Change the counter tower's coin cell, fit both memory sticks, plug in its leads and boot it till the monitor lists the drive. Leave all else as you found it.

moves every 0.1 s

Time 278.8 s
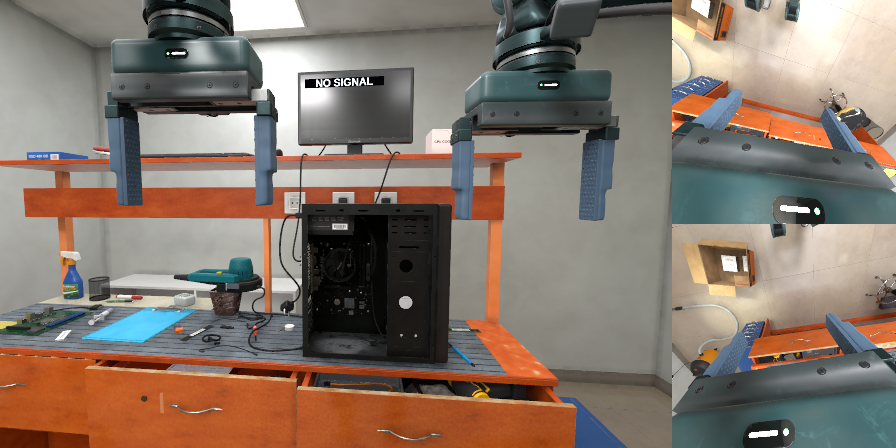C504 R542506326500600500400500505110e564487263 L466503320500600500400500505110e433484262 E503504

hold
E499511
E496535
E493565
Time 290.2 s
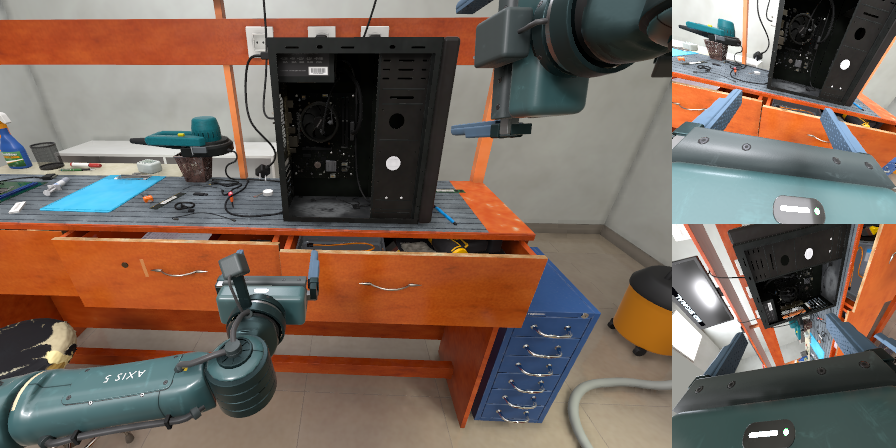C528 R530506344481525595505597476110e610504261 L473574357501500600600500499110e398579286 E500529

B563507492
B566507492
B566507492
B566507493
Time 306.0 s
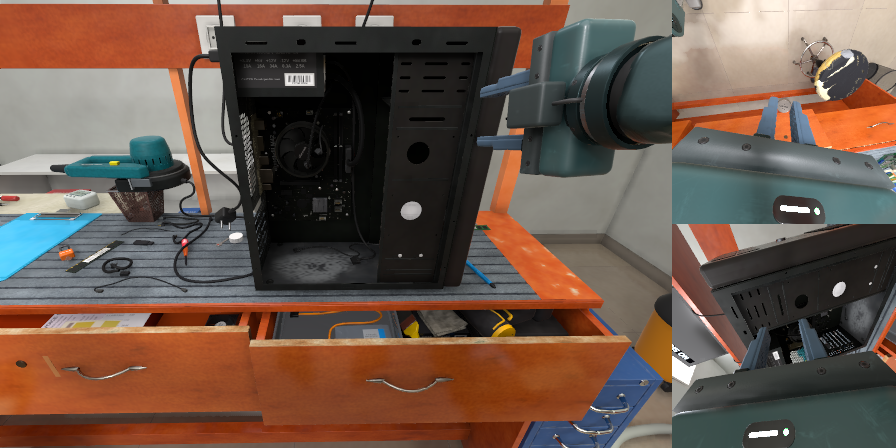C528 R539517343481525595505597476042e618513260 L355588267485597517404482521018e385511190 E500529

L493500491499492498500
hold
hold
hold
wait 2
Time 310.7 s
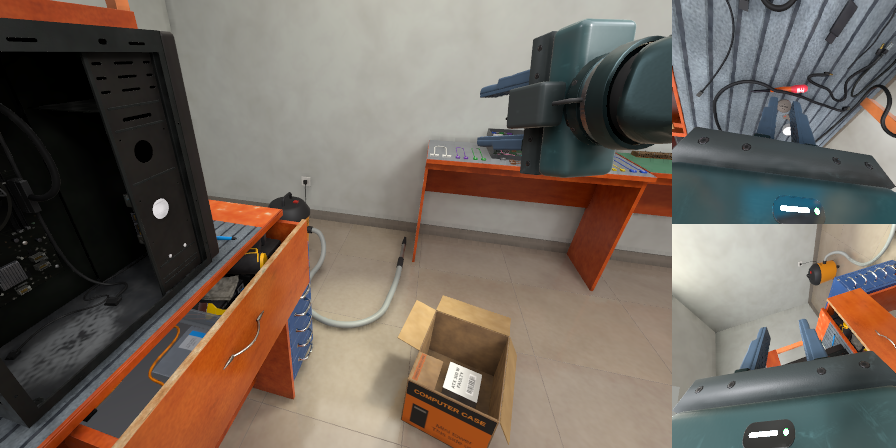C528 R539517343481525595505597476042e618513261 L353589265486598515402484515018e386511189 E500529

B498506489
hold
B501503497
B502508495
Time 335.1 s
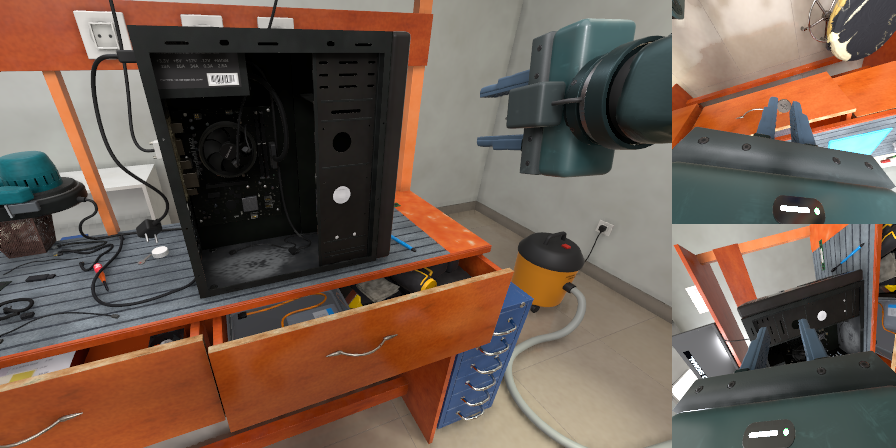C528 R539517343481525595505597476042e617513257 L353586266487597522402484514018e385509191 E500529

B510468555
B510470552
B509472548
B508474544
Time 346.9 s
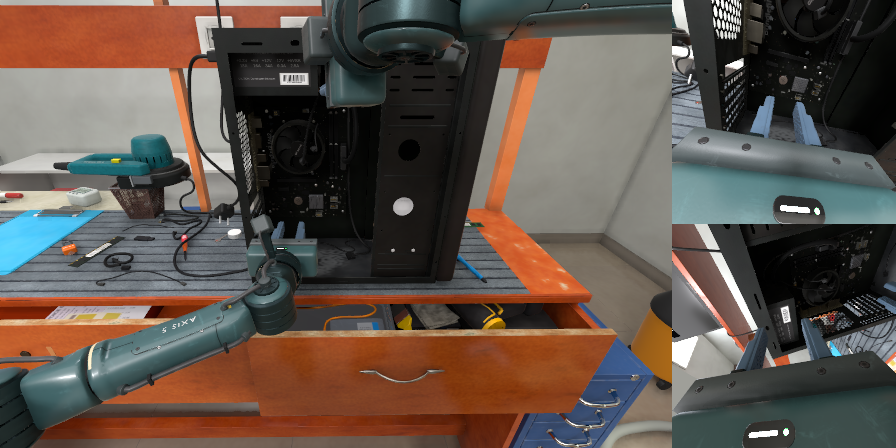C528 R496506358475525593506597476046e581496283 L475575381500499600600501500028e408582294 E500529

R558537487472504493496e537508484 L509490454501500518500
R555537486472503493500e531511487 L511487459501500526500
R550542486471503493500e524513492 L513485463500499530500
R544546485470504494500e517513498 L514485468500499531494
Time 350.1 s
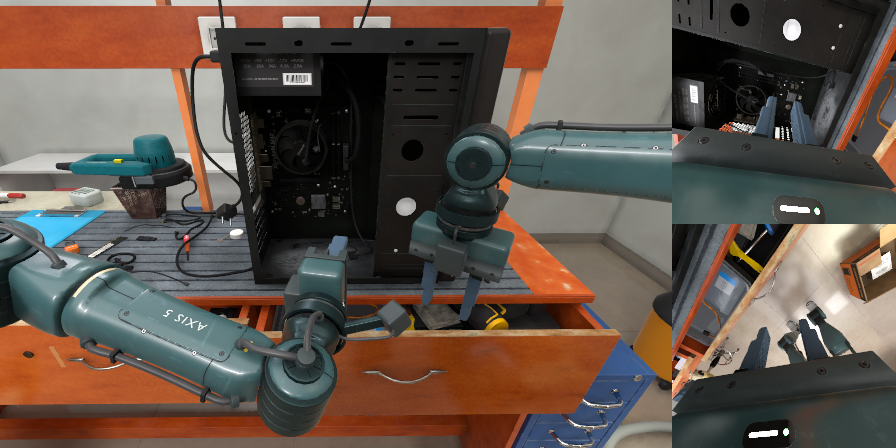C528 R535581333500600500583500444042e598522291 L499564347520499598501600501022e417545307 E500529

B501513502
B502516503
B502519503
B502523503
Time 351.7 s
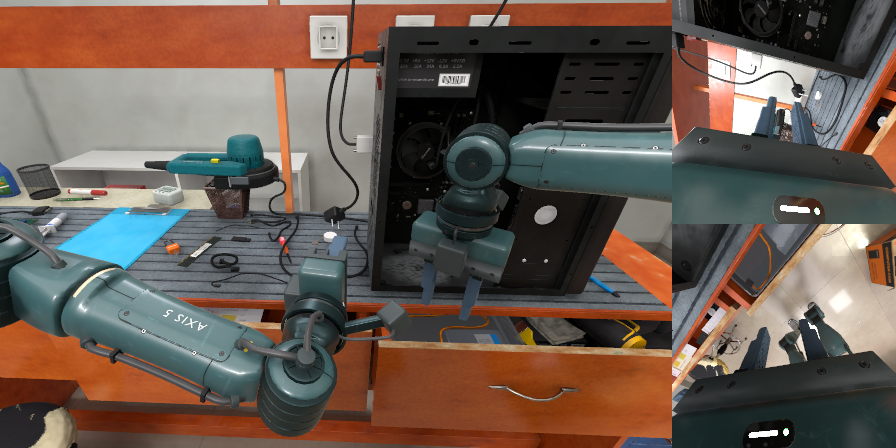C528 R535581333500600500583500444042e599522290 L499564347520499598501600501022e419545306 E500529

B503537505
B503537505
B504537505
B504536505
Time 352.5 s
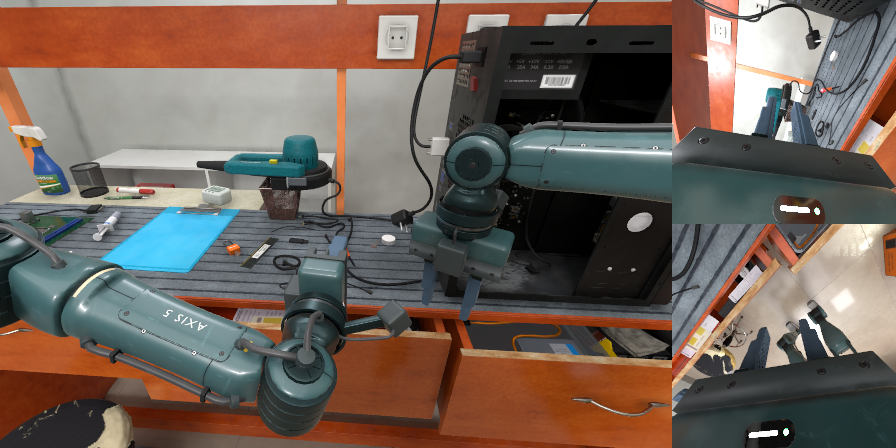C528 R535581333500600500583500444042e599522291 L499564347520499598501600501022e418545306 E500529

B503525503
B502522503
B502520503
B502517503
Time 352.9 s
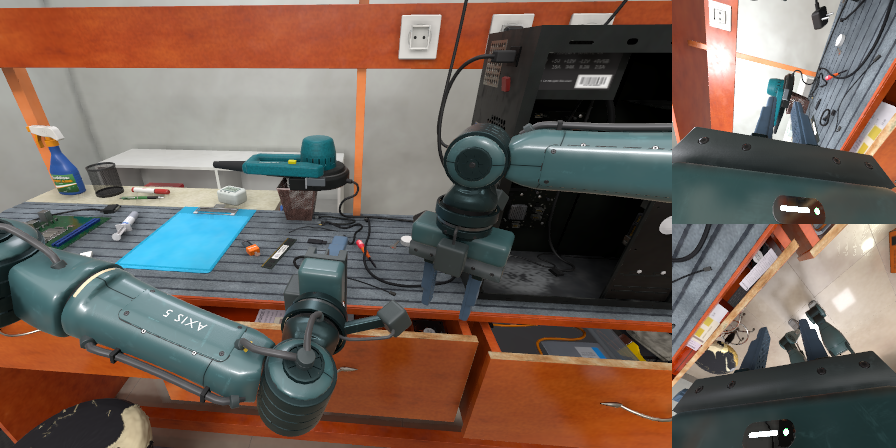C528 R535581333500600500583500444042e598522291 L499564347520499598501600501022e418545307 E500529

B501514502
B501510501
B501507501
B500504501
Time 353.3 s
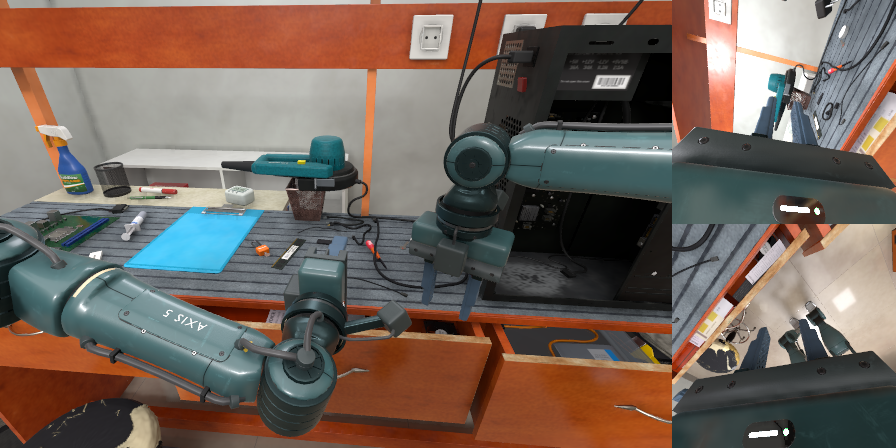C528 R535581333500600500583500444042e597522291 L499564347520499598501600501022e417545307 E500529

B502503503
B510507510
B522515520
B533523531
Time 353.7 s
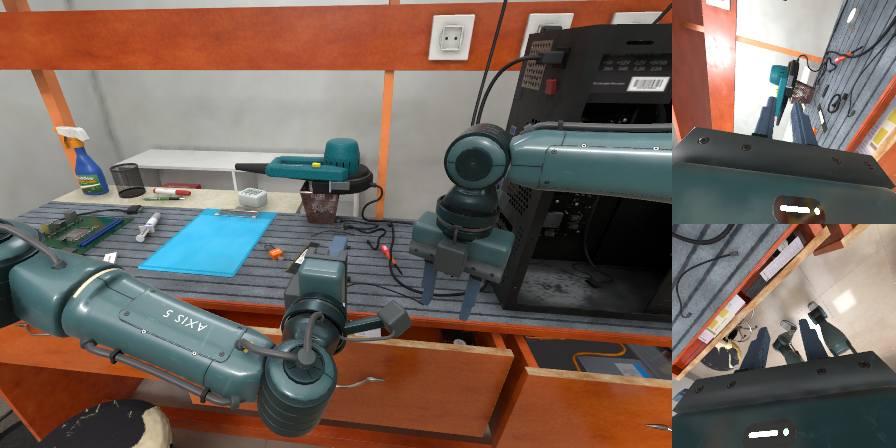C528 R535581333500600501583500444042e599522288 L499564347520499598500600501022e418545306 E500528

B541529539
B545532544
B545533544
B542531541
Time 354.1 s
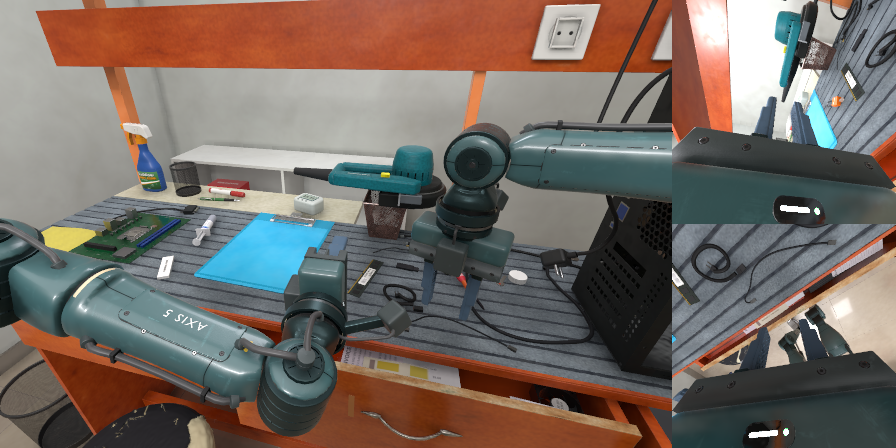C528 R535581333500600500583500444042e600522287 L499565347520499598501600501022e420545305 E500529

B536526535
B528520528
B517512517
hold
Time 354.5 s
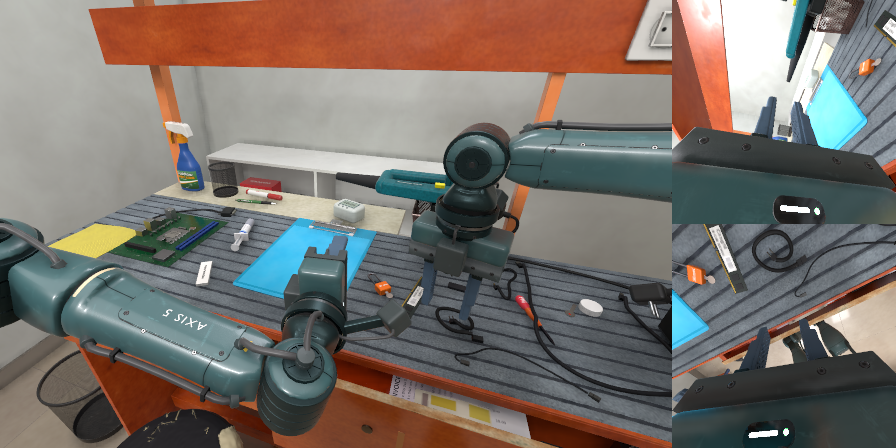C528 R535581333501600500583500444042e598521290 L499565346520499598501600501022e417545306 E500529

hold
hold
hold
hold
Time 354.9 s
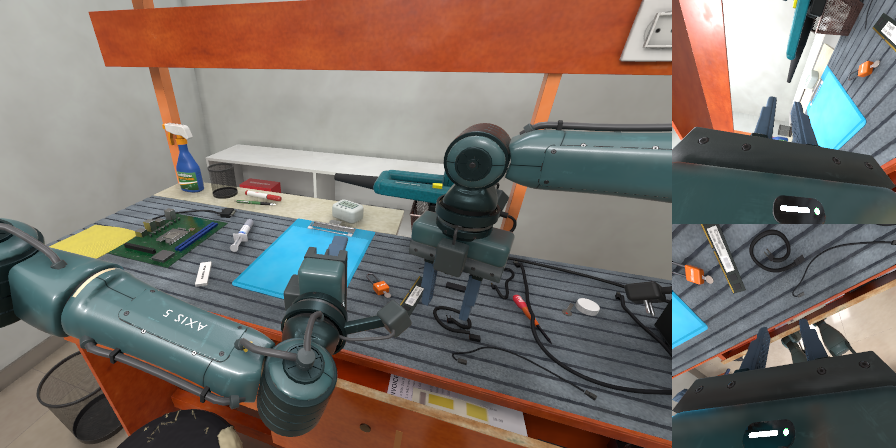C528 R535581333500600500583500444042e597522291 L499564347520499598501600501022e417545306 E500529

hold
hold
R499502508
R498505517
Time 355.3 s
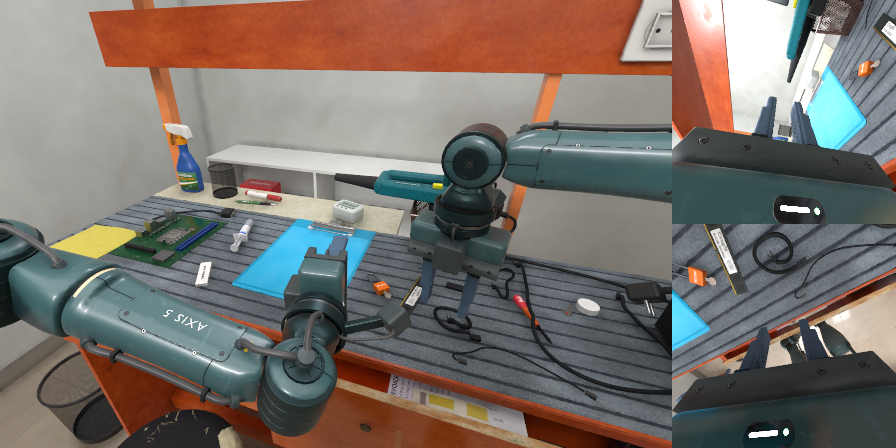C528 R534581335500600500583500444042e597522292 L499564347520499598501600501022e417545307 E500529

R496509530500499500500
R495511539
R494512544500499500500e472509519
R495512543500499500500e471509517
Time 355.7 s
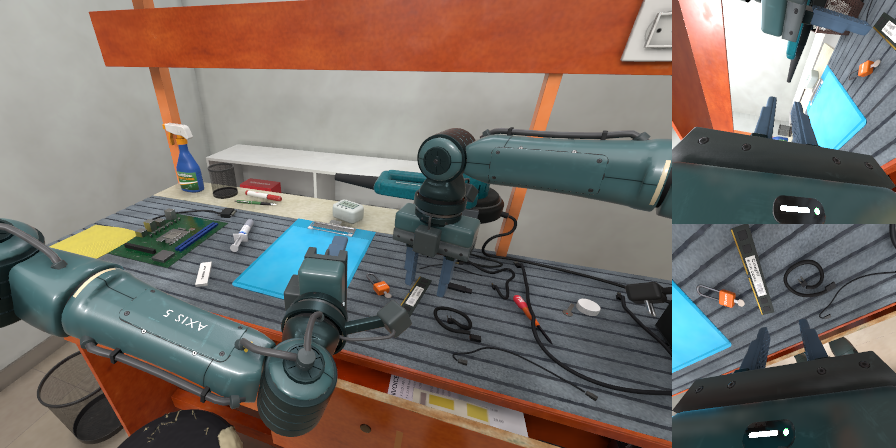C528 R532586352500600499584500445042e587526298 L499564347520499598501600501022e417545306 E500529

R496509533
R497506522
R499502511
R500501504
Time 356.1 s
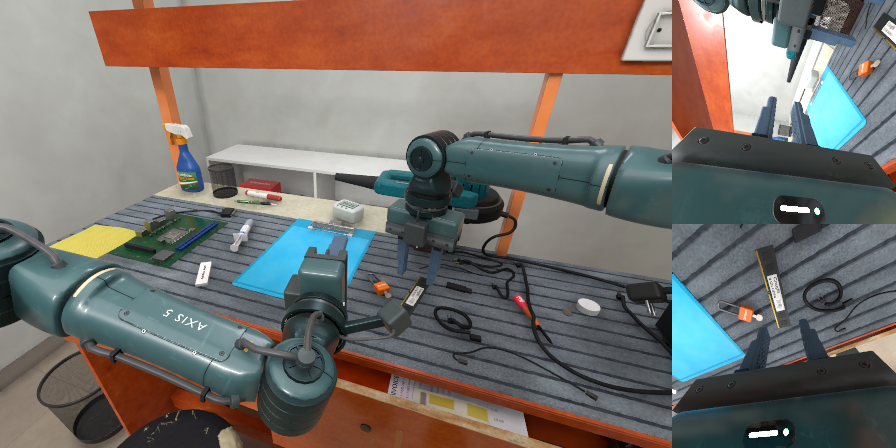C528 R531588360500600499584500445042e580529303 L499564347520499598501600501022e417545307 E500529

hold
hold
R503509506
R506518513
R507526517
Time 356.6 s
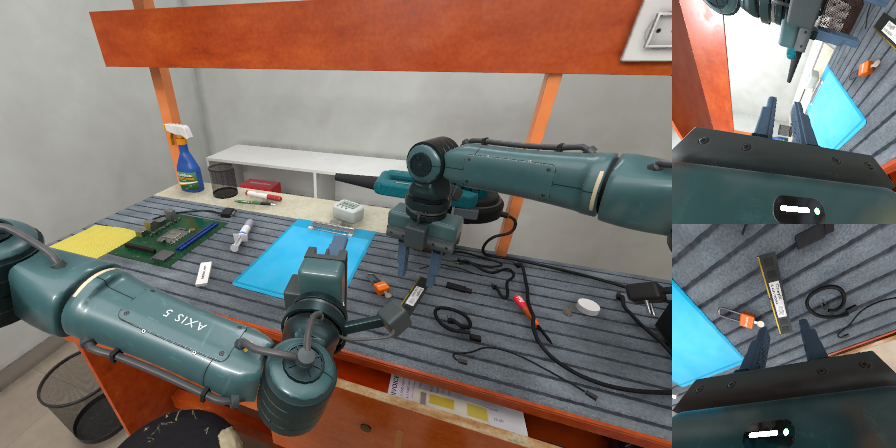C528 R532592363500600500584500445042e578531304 L499564347520499598501600501022e417545307 E500529

R507529517
R504527511
R502521504e497508502
R500511501
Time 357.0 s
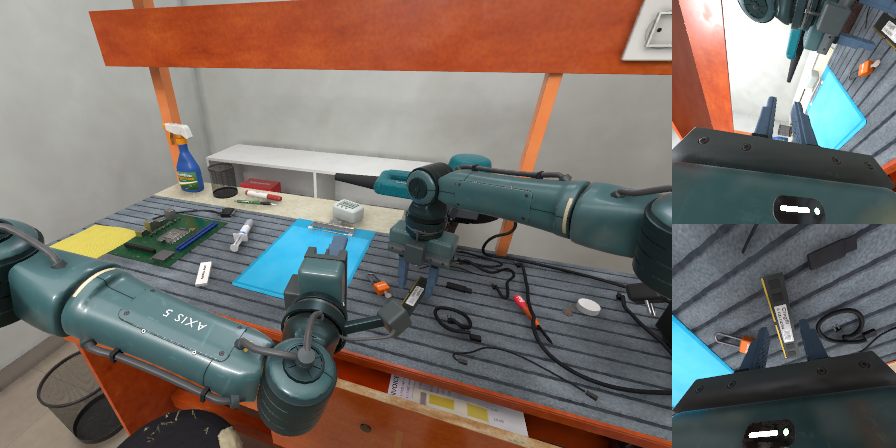C528 R534603368500600500584500445042e575538306 L499564347520499598501600501022e417545306 E500529

R500503500
hold
R500500500500501500500
hold
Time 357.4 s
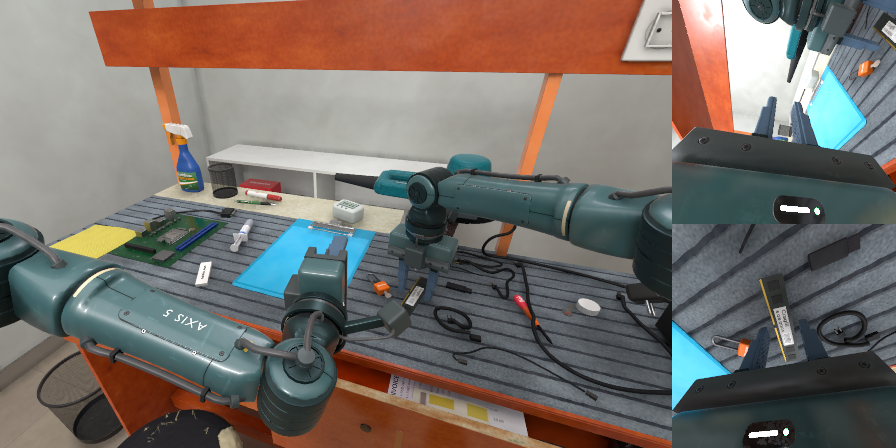C528 R534604368500600500583500445042e575538306 L499564347520499598501600501022e417545307 E500529

hold
hold
R500501500
R500503500
R500504500
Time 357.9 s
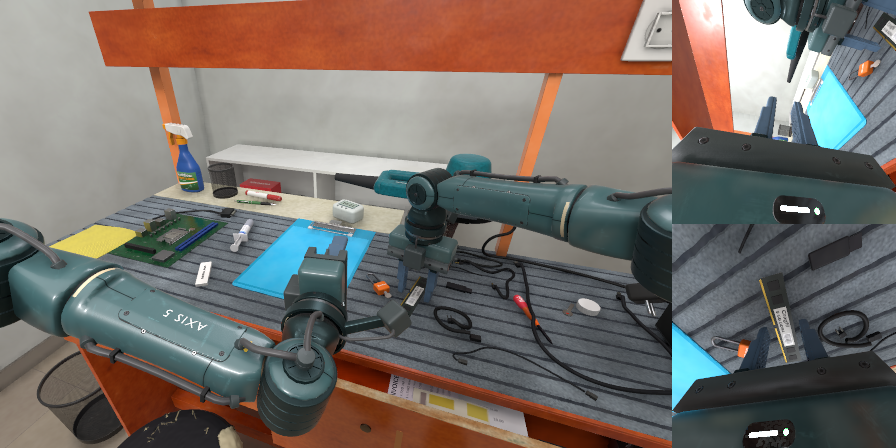C528 R534605368500600500583500445042e575538306 L499564347520499598501600501022e417545307 E500529

R500504500
R500503500
R500503500
R500504500
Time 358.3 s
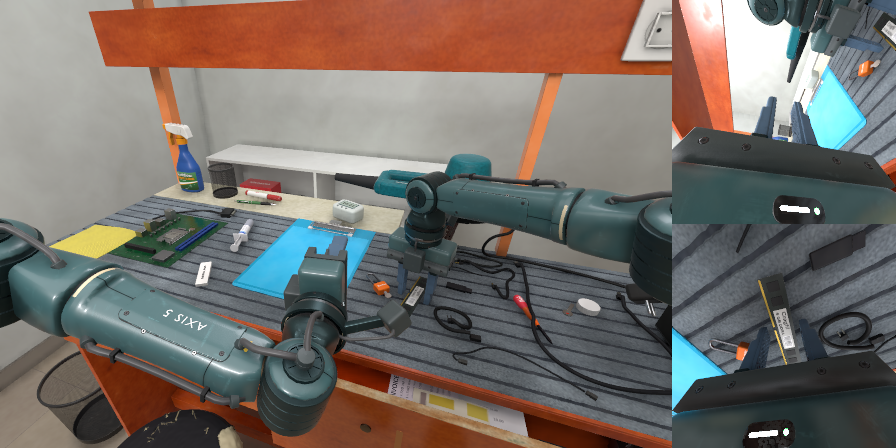C528 R534606368500600500583500445042e575539306 L499564347520499598501600501022e417545307 E500529

R500504500
R500500500
hold
hold
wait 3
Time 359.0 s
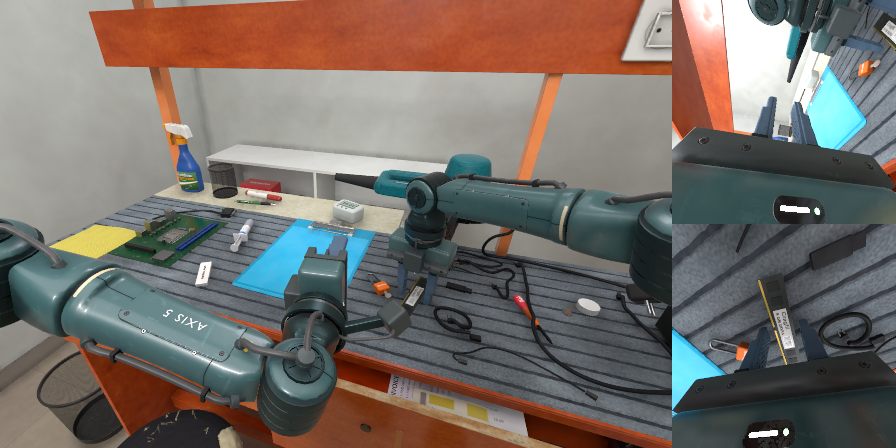C528 R534606368500600500583500445042e575539306 L499564347520499598501600501022e417545307 E500529

R500500500500500500496
hold
R501500500500500500496
hold
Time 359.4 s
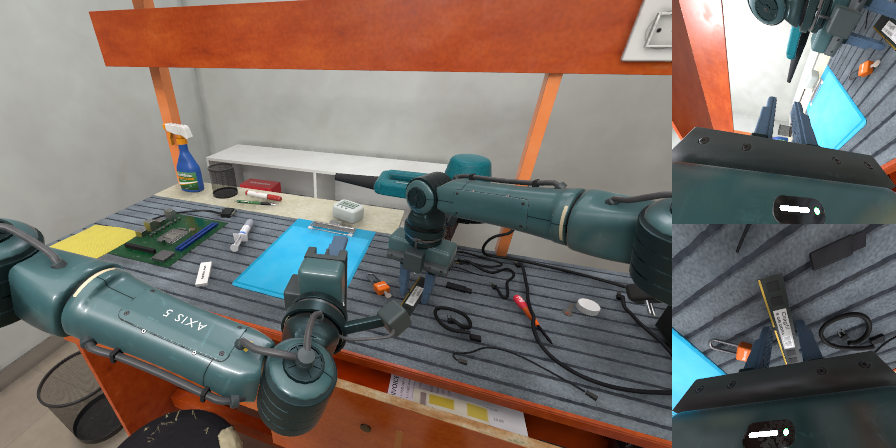C528 R534606368500600500583500445034e575539306 L499564347520499598501600501022e417545307 E500529

R500500500500500500496
hold
R500500500500500500496
hold
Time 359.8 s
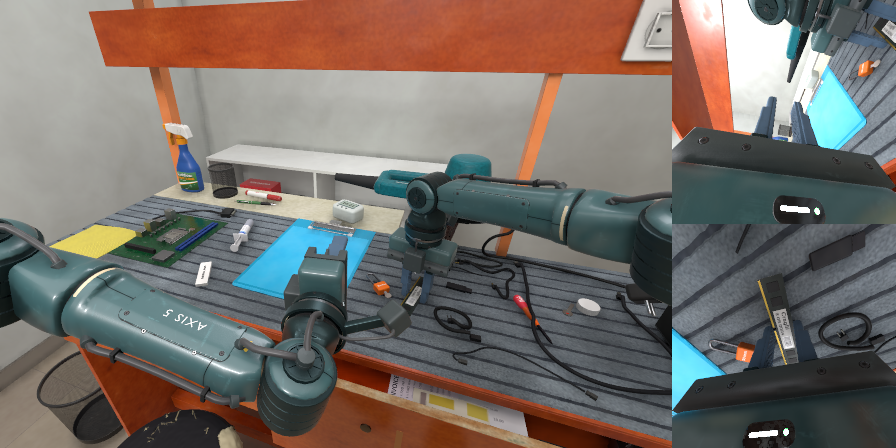C528 R534606368500600500583500445027e576539306 L499564347520499598501600501022e417545307 E500529

R500500500500500500496
hold
R500500500500500500496
R500498500
R500490500
R500480499
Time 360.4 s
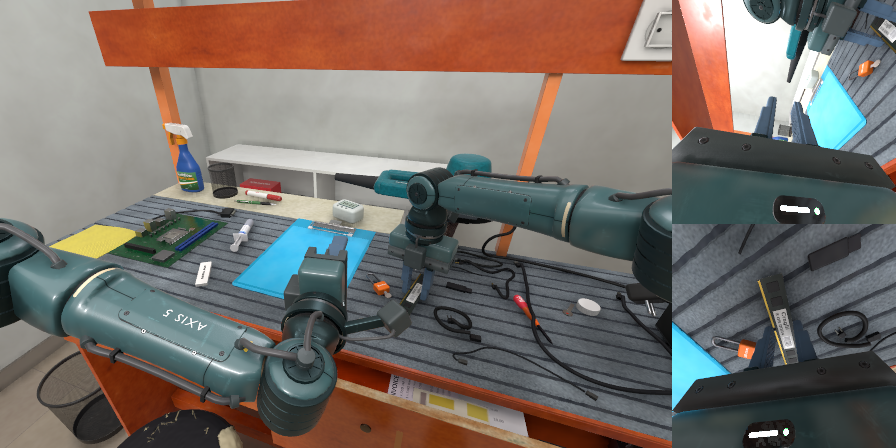C528 R534603368500600500583500445026e576539306 L499564347520499598501600501022e417545306 E500529

R499470496500505500500
R499463491500511500500
R499464484500520500500e511476492
R498468478500528500500e513475490
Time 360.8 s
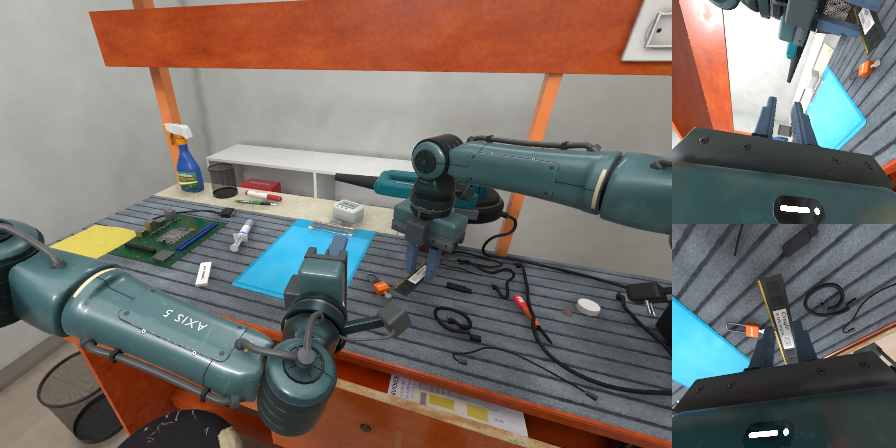C528 R534588363500600501569501427026e579531303 L499564347520499598501600501022e417545307 E500529

R497473475500531500500e514479489
R497475475499531500500e512481489
R498474475499532500500
R498472474499534500500
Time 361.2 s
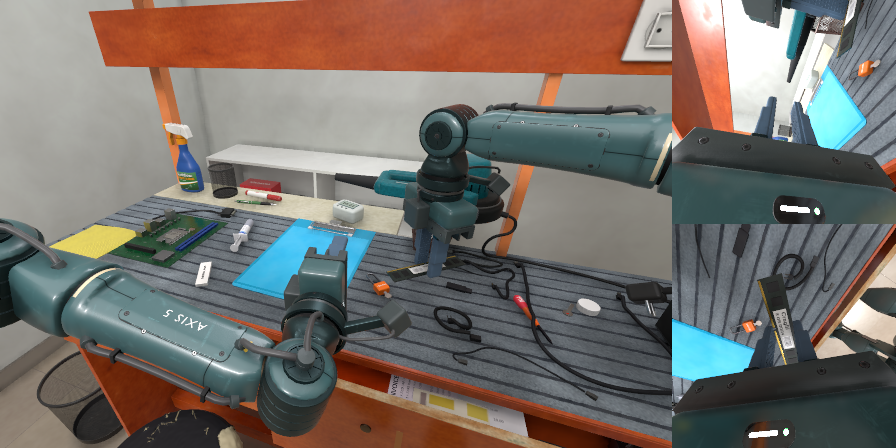C528 R533577351500600500527500404026e585521298 L499564347520499598501600501022e417545306 E500529

R497472473500534500500
R497474475500532500500e508480486
R498480480499526500500e504483489
R499486486499518500500
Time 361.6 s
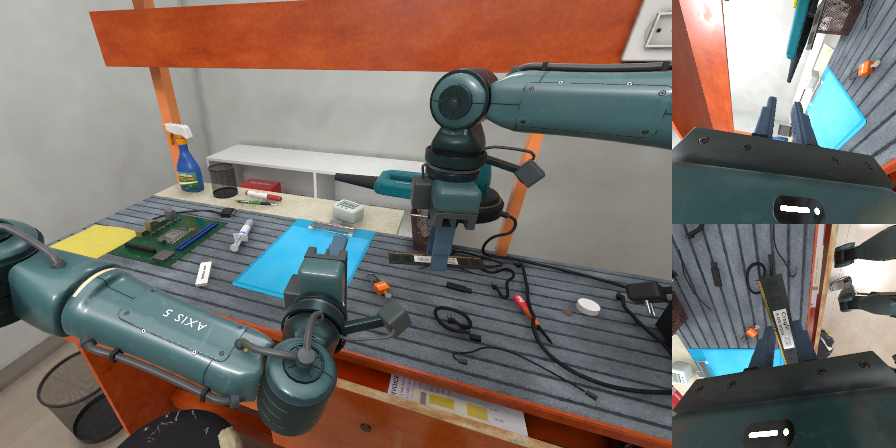C528 R532567342500600500485500401026e589513293 L499564347520499598501600501022e417545307 E500529

R499493493500509500500
hold
hold
hold
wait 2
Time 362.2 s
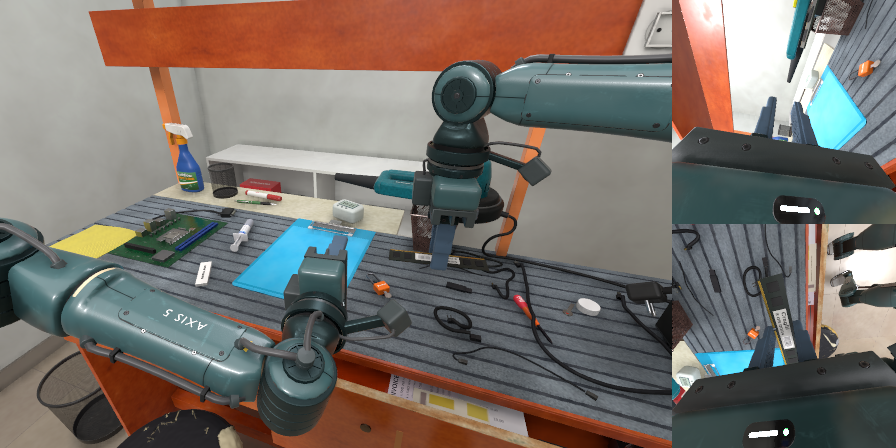C528 R532565340500600500480500402026e589512292 L499564347520499598501600501022e417545307 E500529

B493496494
B481490485
B468483474
B458478466
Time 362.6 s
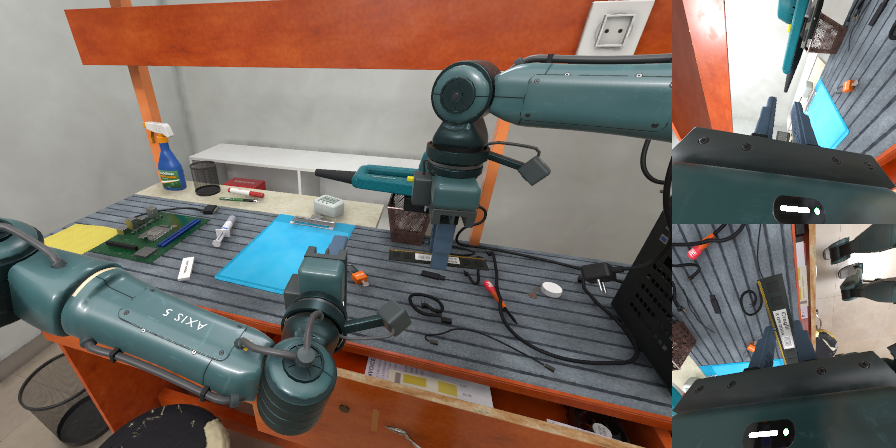C528 R532566340500600500480500402026e587512295 L499564347520499598501600501022e414545308 E500529

B451475461
B448474458
B450475460
B456477464
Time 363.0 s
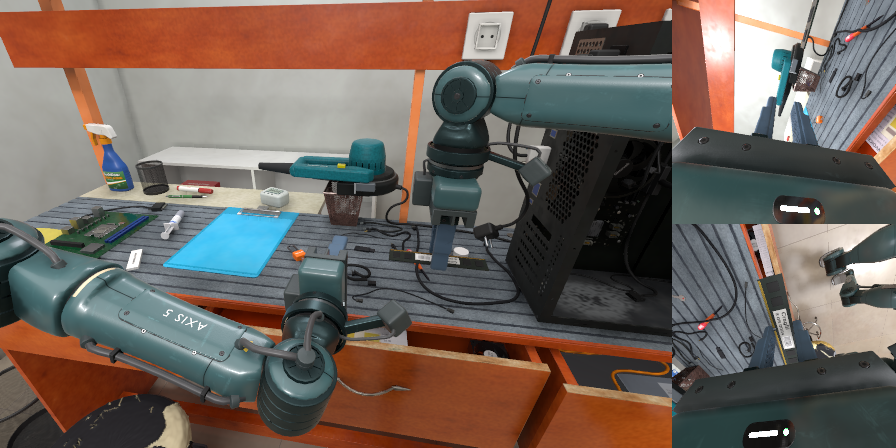C528 R532565341500600501480501402026e586512296 L499564347520499598501600501022e414545308 E500529

B465482471
B477488480
B489494491
B498498498
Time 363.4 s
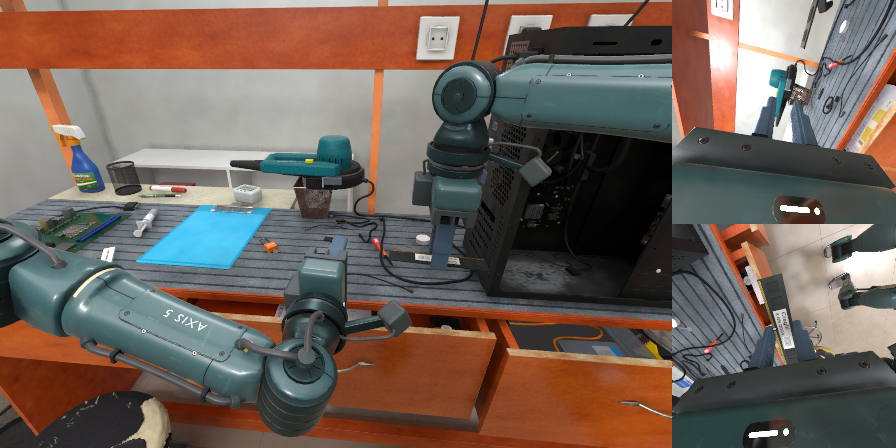C528 R532565341500600501480501402026e589512292 L499564347520499598501600501022e416545307 E500528

B501497500
R500500501499500500500 B501493500
B500489499
B499486498
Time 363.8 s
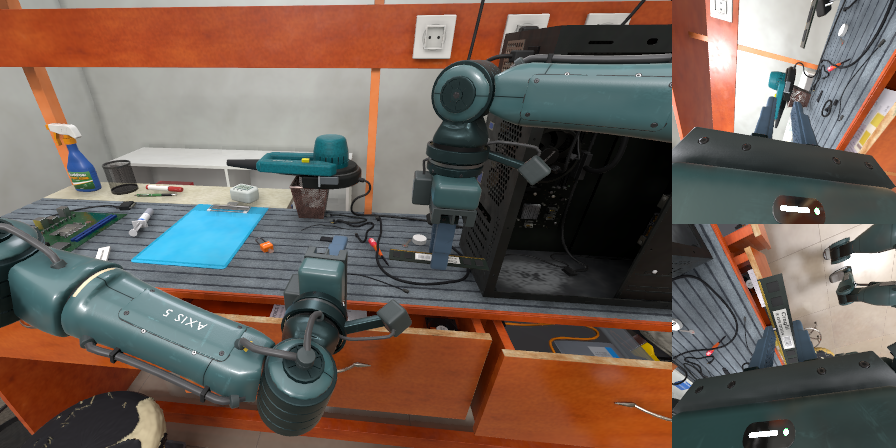C528 R532565341500600500480500402026e588512292 L499564347520499598501600501022e416545307 E500529

B498483497
B498480497
B498477496
B498474496
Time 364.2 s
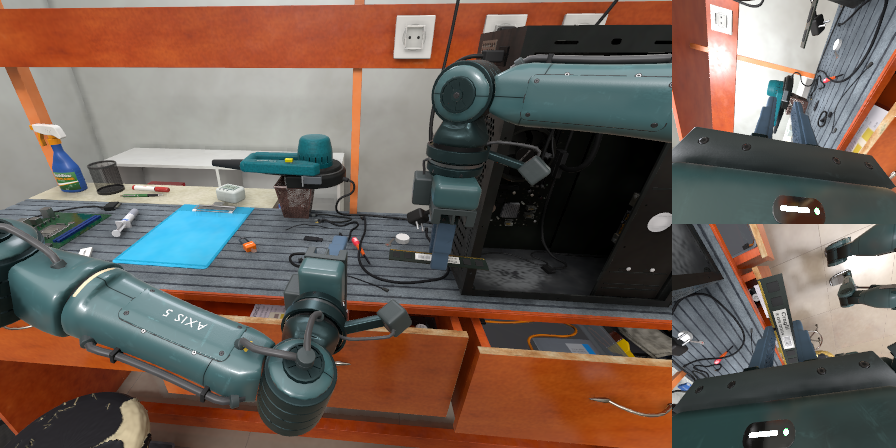C528 R532565341500600500480500402026e587512292 L499564347520499598501600501022e415545306 E500529

B497472496
B497470496
B497468495
B498467495
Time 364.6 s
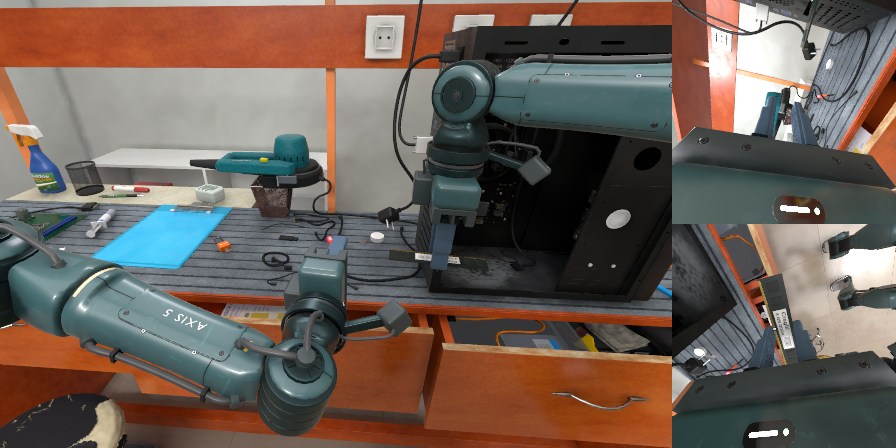C528 R532565341500600500480500402026e587512292 L499564347520499598501600501022e415545307 E500529

B498465495
B497464495
B497463494
B497462494
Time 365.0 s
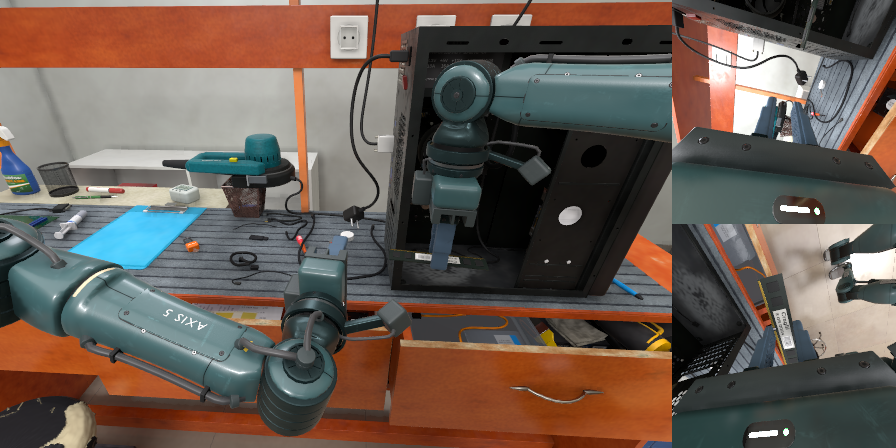C528 R532565341500600500480500402026e587512292 L499564347520499598501600501022e414545307 E500529

B497461494
B497461495
B497461495
B497462494
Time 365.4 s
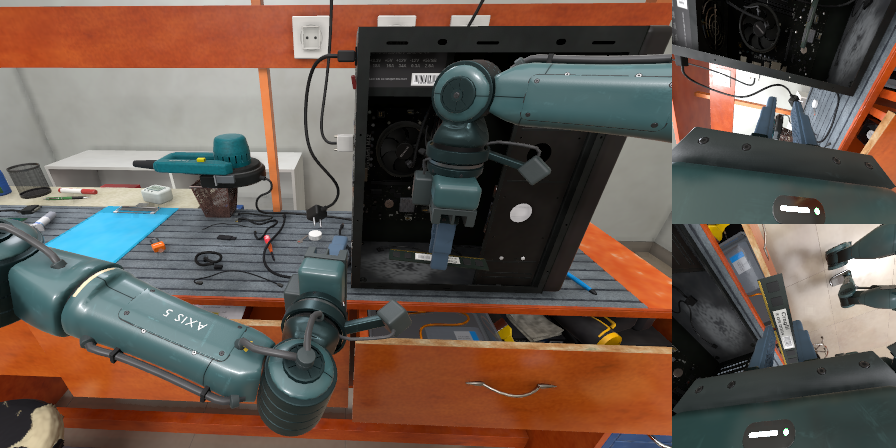C528 R532565341500600500480500402026e587512292 L499564347520499598501600501022e414545307 E500529

B497463494
B497464494
B497465495
B497466495
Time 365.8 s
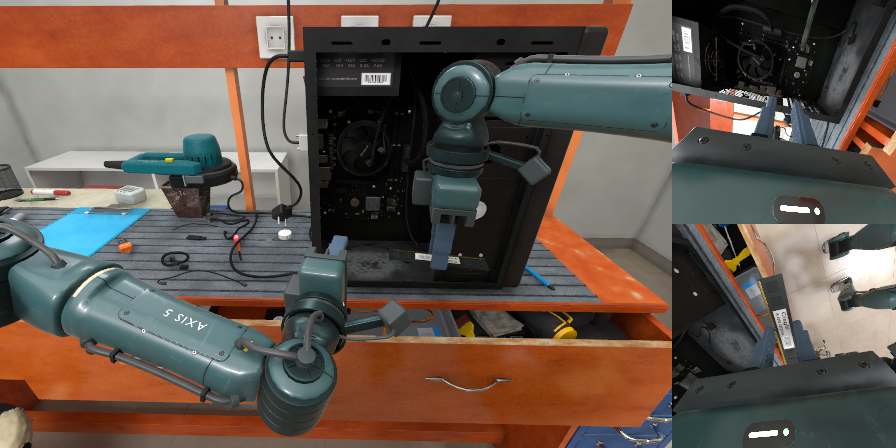C528 R532565341500600500480500402026e587512292 L499564347520499598501600501022e415545307 E500529

B497468495
B498470496
B498473496
B498475496
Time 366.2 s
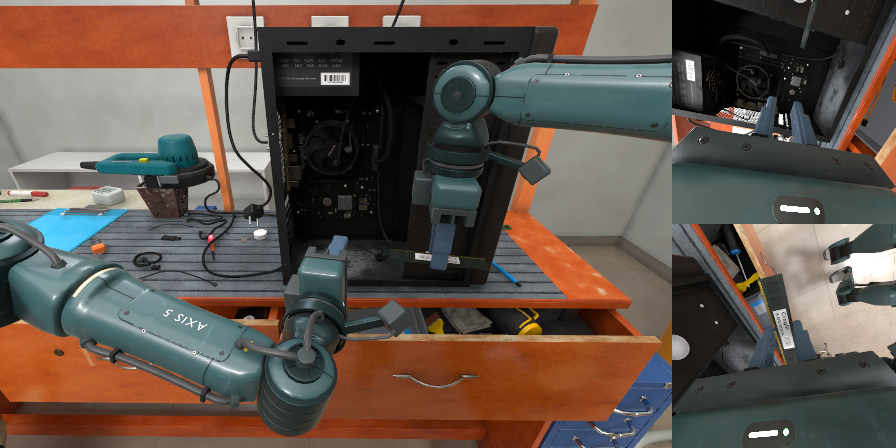C528 R532566340500600500480500402026e587512292 L499564347520499598501600501022e415545306 E500529

B498477497
B499480497
B499484497
B499487498
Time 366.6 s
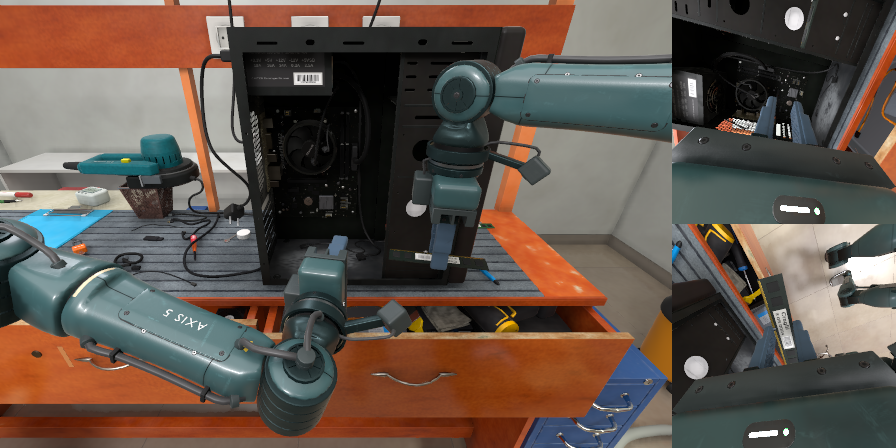C528 R532566340500600500480500402026e588512292 L499564347520499598501600501022e416545306 E500529

B499489499
B499492499
hold
hold
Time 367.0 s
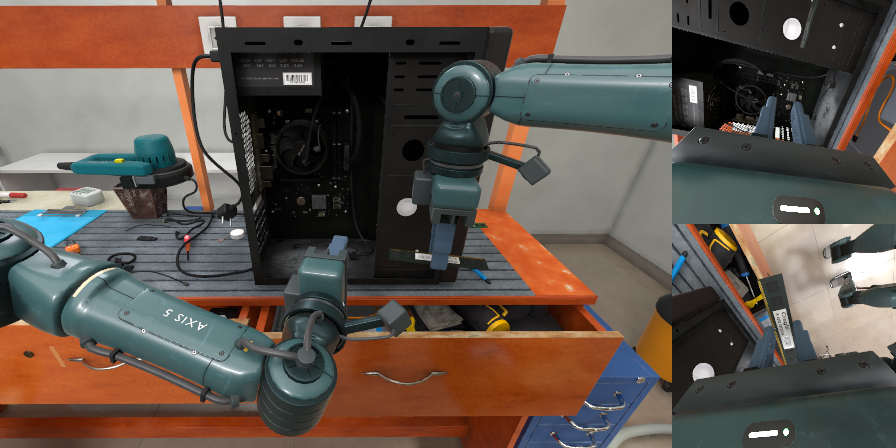C528 R532565341500600500480500402026e589512292 L499564347520499598501600501022e416545307 E500529

hold
R491499506 L501500499
R481498514 L504500499e506494501
R469498522e465500517 L504500499500501500500e507489500
